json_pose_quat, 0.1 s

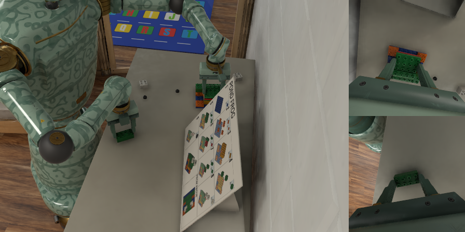R 395 -57 772, 0 0 -100, 62 78 0, 61. L 602 256 813, 0 0 -100, -89 -46 0, 56. Base. Camera 999 -776 1790, -34 61 -71, 88 48 0
{"right": {"position": [0.395, -0.057, 0.772], "rotation": [0.002, -0.328, -0.945, -0.001], "gripper": 0.061}, "left": {"position": [0.602, 0.256, 0.813], "rotation": [0.000, 0.854, -0.521, 0.002], "gripper": 0.056}, "base": [0.000, 0.000, 0.000]}

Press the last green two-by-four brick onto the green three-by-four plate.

{"left": {"position": [0.603, 0.257, 0.812], "rotation": [-0.002, 0.854, -0.521, -0.002], "gripper": 0.046}}
